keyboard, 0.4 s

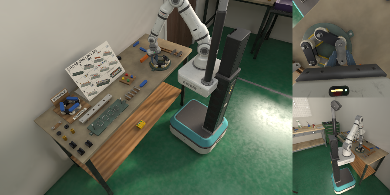R -18 1079 1380, 0 100 0, -92 0 -39, 29. Base. Camera 1136, -6 75 66, 100 8 0

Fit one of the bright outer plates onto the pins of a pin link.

> z10
